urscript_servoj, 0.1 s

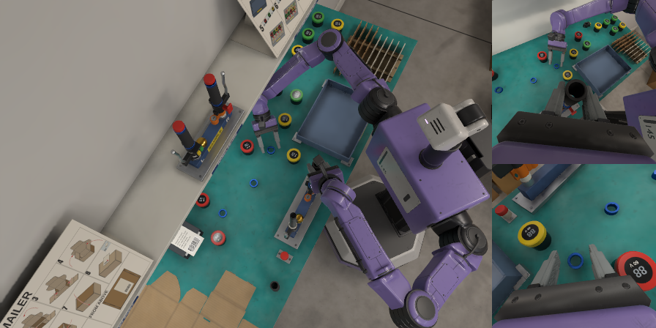R joints 111 93 46 99 113 75 -117, 413 -377 40, 9 70 -71, 99 -12 0, 56. L joints 114 24 92 111 109 58 -28, 343 -139 332, -9 -70 -71, -99 13 0, 34. Torso joints 718. Base. Camera 605 214 1556, -4 -35 -94, -92 39 -10
servoj([1.9439, 1.6166, 0.7995, 1.7336, 1.9806, 1.3125, -2.0499]) # right
rq_move(102) # right
servoj([1.9954, 0.4231, 1.6078, 1.9316, 1.8992, 1.0037, -0.4902]) # left
rq_move(162) # left
set_torso([0.718])
set_base([0.000, 0.000, 0.0000])

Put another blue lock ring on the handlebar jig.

servoj([1.9222, 1.5892, 0.7672, 1.7153, 2.0301, 1.2604, -2.0760]) # right
servoj([1.9929, 0.4299, 1.5872, 1.9492, 1.8978, 0.9791, -0.4854]) # left
rq_move(189) # left
set_base([0.000, 0.000, 0.0001])
